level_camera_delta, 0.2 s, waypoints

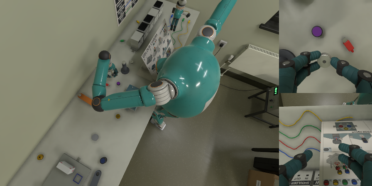R 288 728 877, 1 100 -1, -42 -1 -91, 49, tips 0 -34 145, 12 33 147, -12 32 147. L -203 887 519, 1 100 0, -89 0 -45, 17, tips 0 17 143, 12 -17 146, -12 -17 146. Base. Camera 969, 2 92 39, 100 -2 0

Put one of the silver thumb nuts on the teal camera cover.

R500500499500500500501t500500500i500500499m500500500 L500500500500500500485t500474487i500522490m500522491 B481502500
